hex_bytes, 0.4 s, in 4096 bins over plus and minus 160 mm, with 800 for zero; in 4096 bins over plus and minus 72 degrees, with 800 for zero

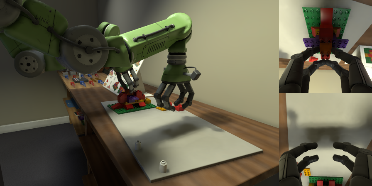R 117 192 588, 0 100 0, -82 0 -57, 35, tips 18 -26 131, 18 26 130, -18 26 131, -18 -26 131. L -35 169 821, 35 91 21, -51 0 86, 25, tips 18 20 146, 18 -21 146, -18 -5 142, -18 5 142. Base. Camera 1018, 0 23 97, 100 0 0

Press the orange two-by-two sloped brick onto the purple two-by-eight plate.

800800800800800800B7E8008008008008008008008008008008008007F78027F2800800800EA5800800800800800800800800800800800800800800800
